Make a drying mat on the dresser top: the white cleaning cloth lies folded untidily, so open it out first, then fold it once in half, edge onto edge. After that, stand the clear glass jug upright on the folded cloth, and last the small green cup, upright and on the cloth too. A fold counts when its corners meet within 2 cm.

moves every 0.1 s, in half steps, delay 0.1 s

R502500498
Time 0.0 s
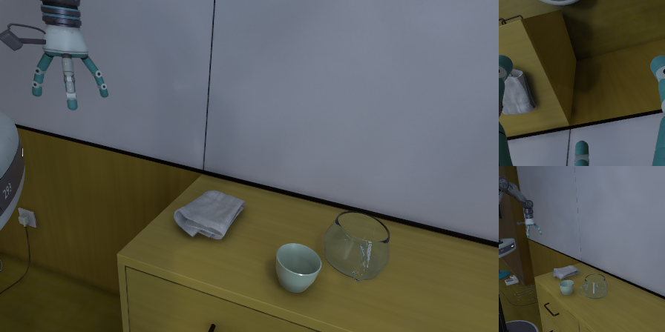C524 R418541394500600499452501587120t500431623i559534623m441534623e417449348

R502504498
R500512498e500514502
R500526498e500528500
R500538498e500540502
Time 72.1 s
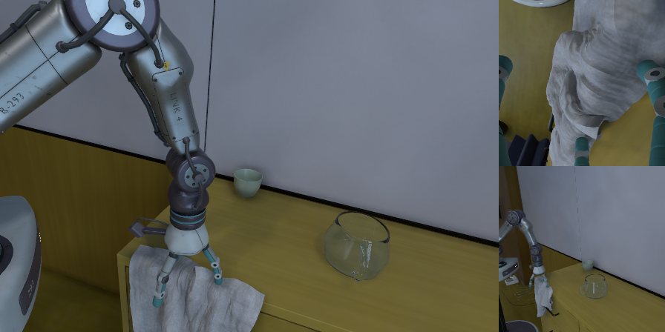C524 R484610351499600500549501587114t500431623i552530626m445532625e464501340

Ri508505498
Ri507504498m496502499
R502512502i506503498m497502499
hold
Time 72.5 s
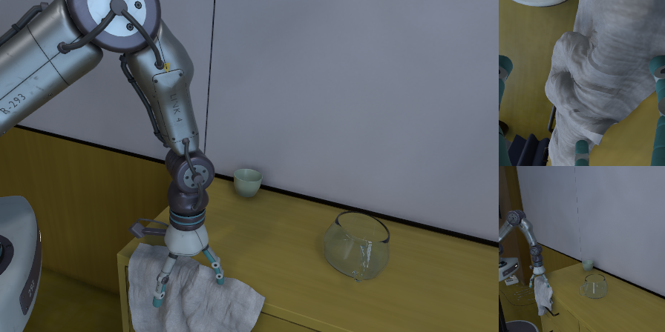C524 R484610351500600500550500587120t500431623i560534624m441534623e464501340

Rm499501500
Ri501501499
hold
R502508502500496502500
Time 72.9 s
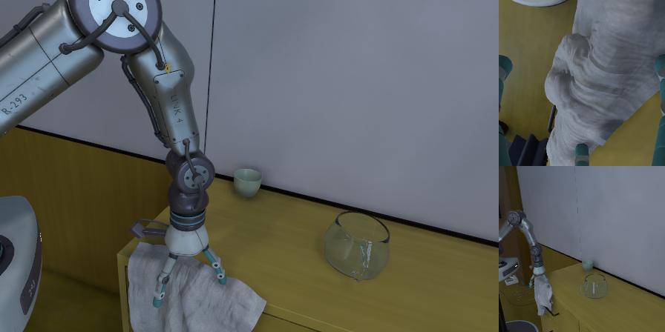C524 R484610351500600500550501587120t500431623i561535622m438536622e464501340

R504506509500490502500i499500500m502499501
R507504522500484502500m503498501
R511504535500476502500
R513504544500476502500i499500500m504498501
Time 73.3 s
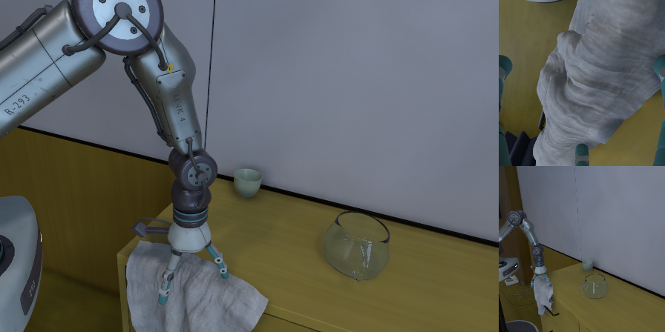C524 R486610355500600500540500592120t500431623i561535622m439535622e464502342

R512504546500480502500m504498502
R512504546500486502500i499500501
R512504548500490502500
R510504545500494500500m504498502
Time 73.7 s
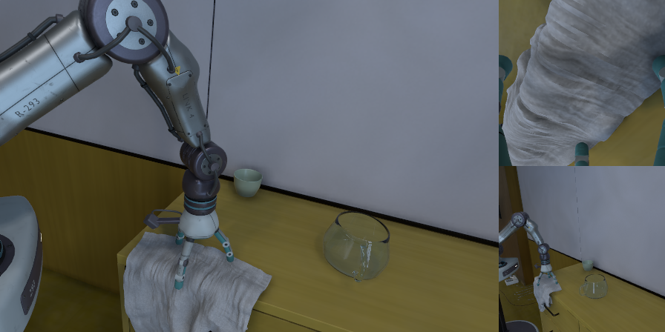C524 R488610364499600499530501595120t500431623i560535623m440535623e463504346

R510506539
R508504528500498502500i499499500
hold
R501506504
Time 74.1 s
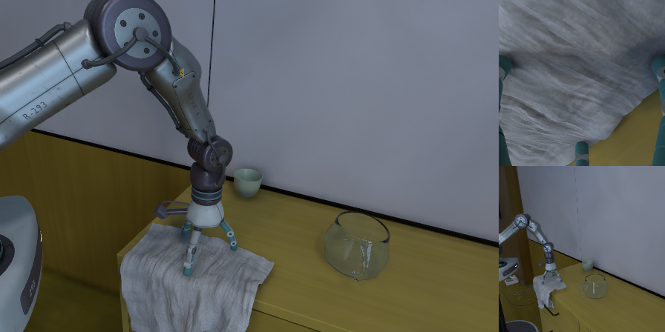C524 R490610371499600499528501596120t500431623i560534623m441534623e463507351

Rt500501501
hold
Ri499500501
hold
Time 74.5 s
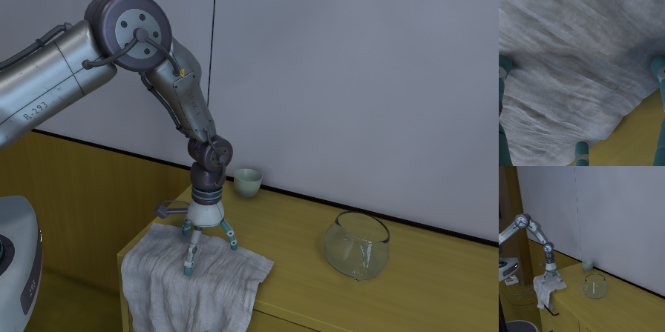C524 R490610371500600500528501596120t500431623i559534623m441534623e463507351

hold
hold
R506506518500498500500
R510508537
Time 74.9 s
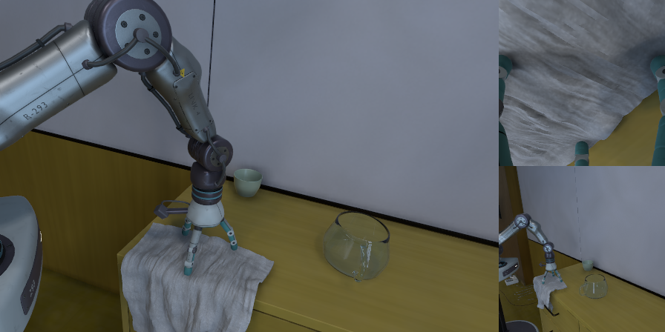C524 R490610372499600499528501596120t500431623i559534624m441534623e463507351

R514508548500498500500t500502500
R515508552
R517506553
R517506553t500502501m502499500
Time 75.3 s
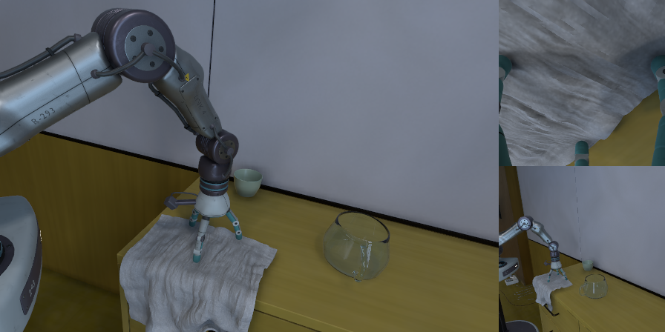C524 R493610383500600500527500596120t500431623i559534623m441534624e463512356

R517506553t500502501
R515506552i499500500
R514506548
R514506540m500500501
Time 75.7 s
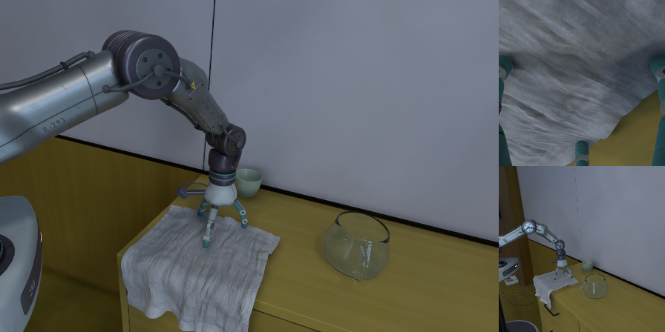C524 R496610393500600500527500596120t500431623i560534623m442534623e464518360

R509506525
hold
R500506500500502500500m500500501
hold
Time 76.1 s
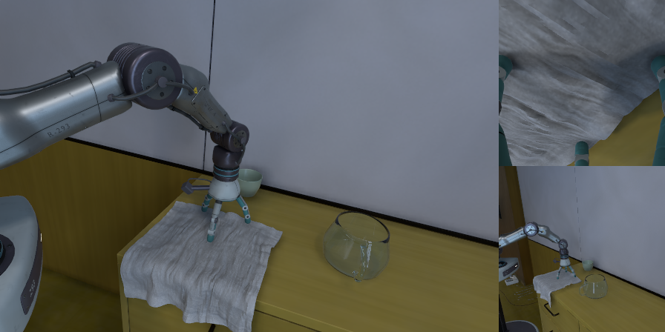C524 R497610397500600500527500596120t500431623i559534623m441534623e464522363

R500506500500500500500
Rt500502501m501499500
hold
hold
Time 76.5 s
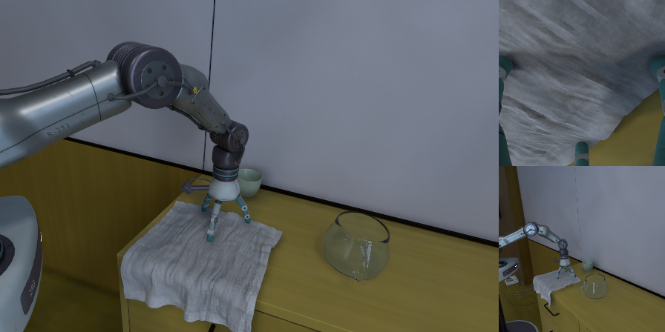C524 R497610397500600500527500596120t500431623i559534623m440535623e464521363

Rm502499500
hold
hold
R506504511
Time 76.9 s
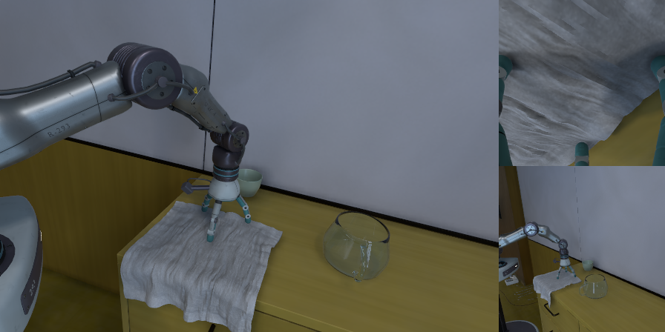C524 R497611397500600500527500596120t500431623i559534623m440535622e464522363

R510504531
R514506546t500503501m502499501
R517504553
R517504553
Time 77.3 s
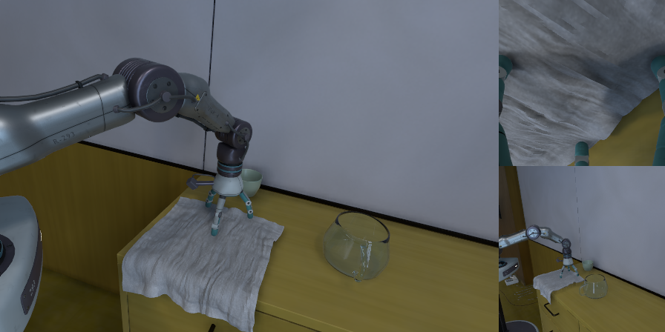C524 R500611404500600500527501596120t500431623i559534623m441534623e464527366

R514504548i501500500
R508504530
R503504513m500500501
R502504502i499500500
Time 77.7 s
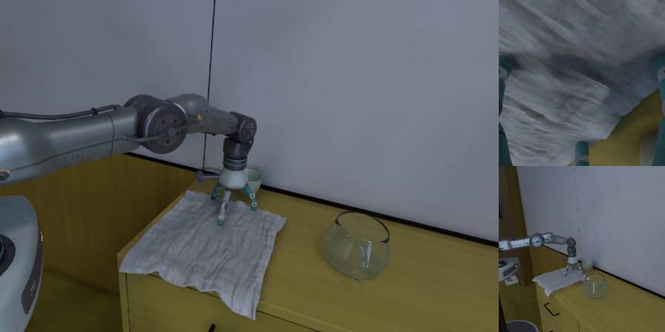C524 R502611413500600500527500596120t500432623i560535623m441534623e465544370

hold
hold
R501488496t500502501
R498472489
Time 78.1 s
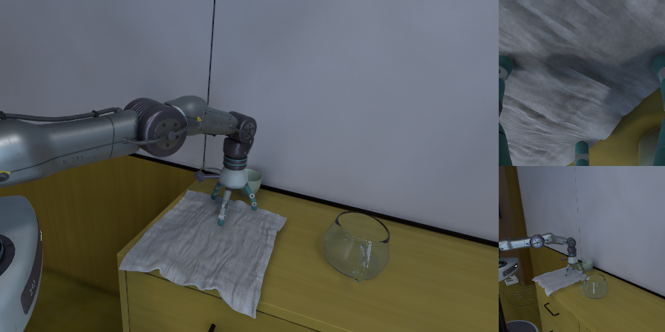C524 R502610413500600500527500596120t500432623i560535623m441534624e465544370

R494472470t500499500
R487480448t500498499m499500499
R480488434
R479498430
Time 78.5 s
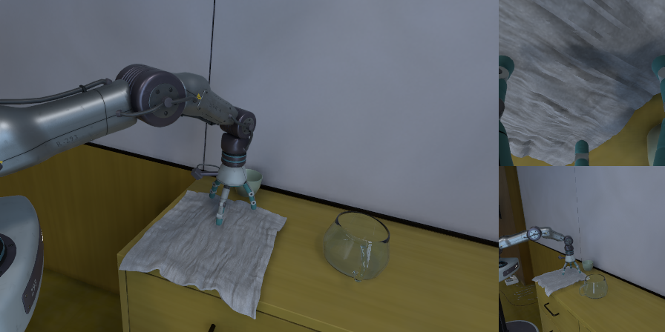C524 R500605404500600500527500596120t500432623i560534623m441534623e464525365

R483512445
R490522469
R495526487
R497524493
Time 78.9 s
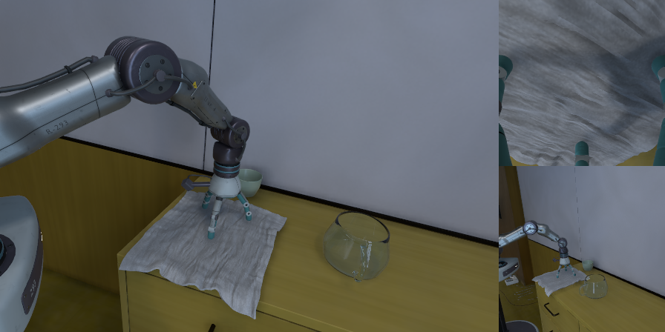C524 R498609396500600500527500596120t500431623i560534623m441534623e464519362

R499514496
hold
hold
R504506511
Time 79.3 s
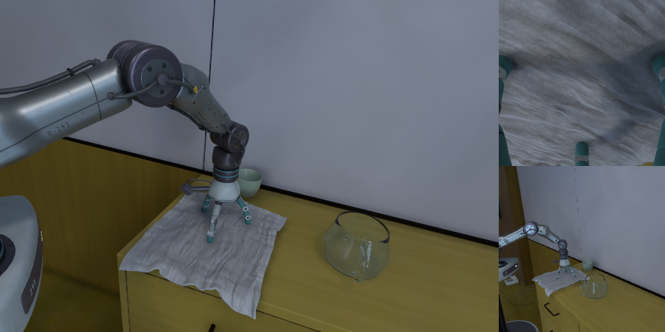C524 R497611396500600500527500596120t500431623i560535623m440535623e464521362

R507506524
R511504533i499499501m501500501
R513504536
R511506533500498500500t500503501
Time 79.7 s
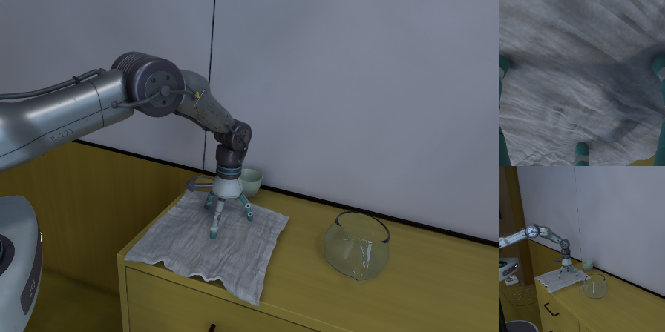C524 R499611401500600500527500596120t500429622i560535623m440535623e465525364

R508506526t500503502
R505504515t500503502i498499501
Rt500504502m502499501
hold
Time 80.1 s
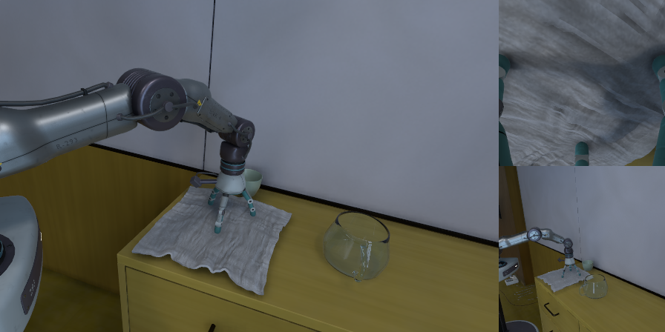C524 R501611406500600500526500597120t500430623i560535623m440535623e465531367

R500506500i498499501
R500504500t500504501m502499501
R500492500
R500476498t500504501
R501460496t500502500m501499500
R499452496t500499500i501500500m500500499
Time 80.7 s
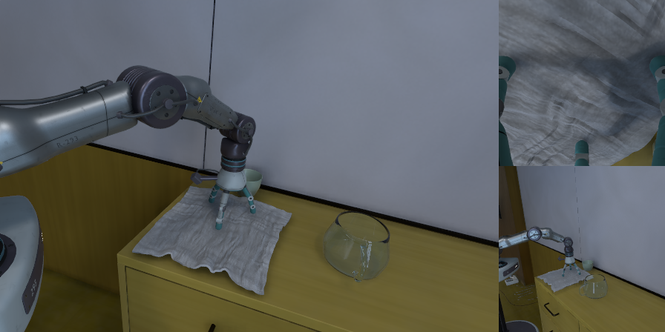C524 R501606406500600500526500597120t500434624i559534624m441534624e464529366

R499456496t500497499
R499468496
R499482496m499501500
hold
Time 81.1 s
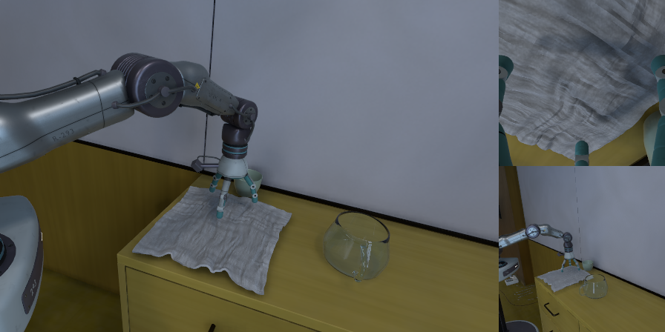C524 R501599406500600500526500597120t500432623i560534624m441534623e464525365

hold
hold
R512502482500506500500
R526504465500514500500
R539504443500522500500
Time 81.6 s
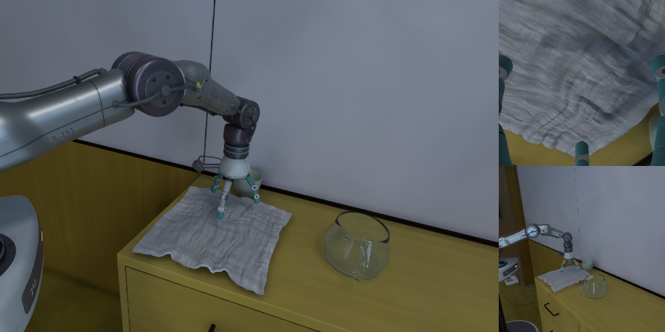C524 R503600403500600499529501596120t500431623i560534624m440534623e464525365

R549506429500528500500
R557508420500530500500
R559508419500532500500
R559508419500534500500
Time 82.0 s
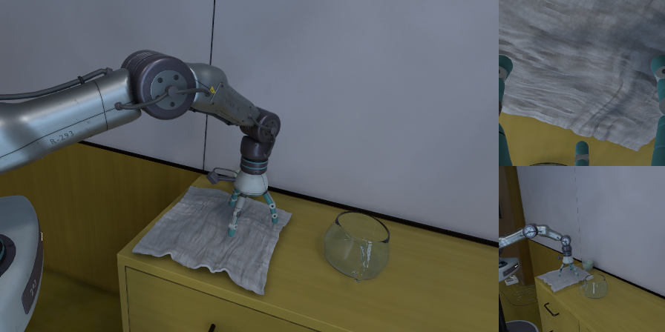C524 R514601388499600499548501587120t500431623i560534624m440534623e470523357

R557510418500532500500
R552514423500530500500
R546518432500526498500
R530526455500516498500
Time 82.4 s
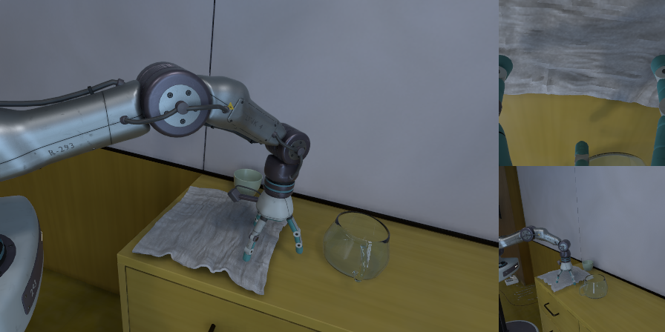C524 R526604372499600499568501574120t500431623i560534624m440534623e478526348

R515532479500508500500
R504532491
R499526496
R498514498
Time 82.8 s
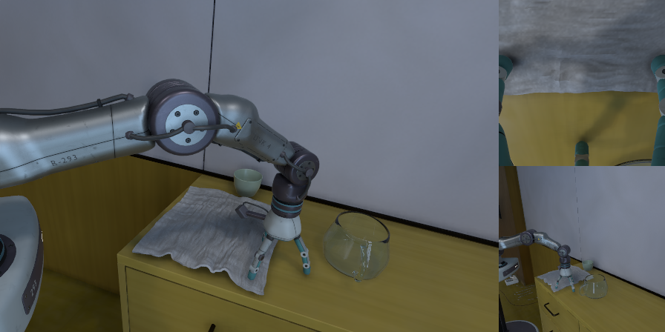C524 R529611367499600500572501569120t500431623i560535623m440534623e481531345

hold
hold
R511510498i498499500
R520510494
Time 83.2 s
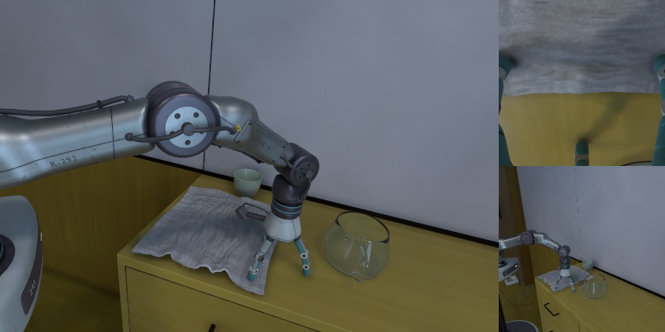C524 R529611367499600499572501569120t500430622i562536622m440534623e482533345

R526510492t500502501i497498501
R531510490i496498501
R531508490503500497500t500504502
R526508492i495497502
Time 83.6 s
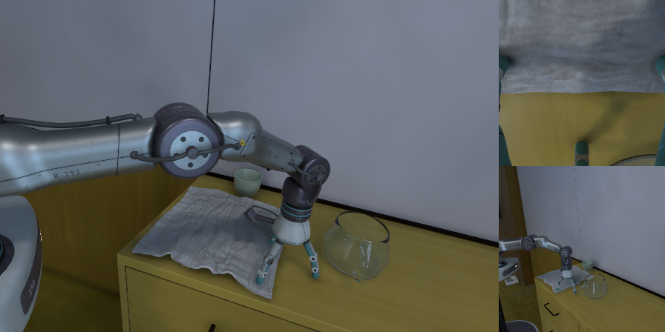C524 R535611365499600499572501569120t500428622i561535622m440534623e484540344

Rt500505502
R509508498t500506503i496498503
Rt500507503
Rt500507503i495497503
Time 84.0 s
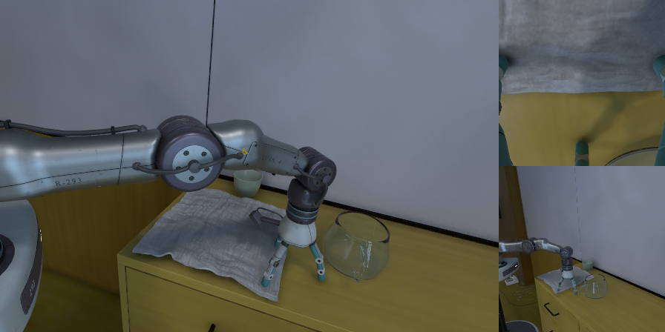C524 R536611364499600500572501569120t500428622i561535622m440534623e485543343

R506506501t500510501i491495501m505497500
R506488501t500515501i488493501m510494500
R503466503501496496500
R491444514501488496500t500510500i490494500m509495500
